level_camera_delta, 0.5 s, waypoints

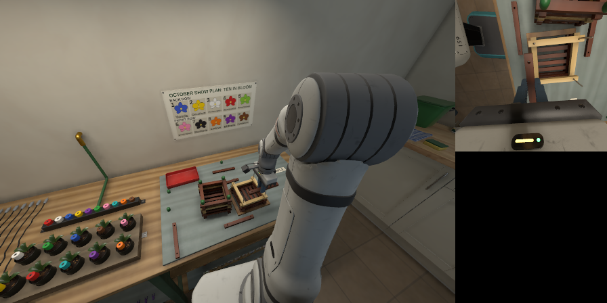R 152 552 436, 0 100 0, -35 0 94, 15. Camera 726, 0 62 79, 100 0 0

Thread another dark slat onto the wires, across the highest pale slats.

R472520490500500501485
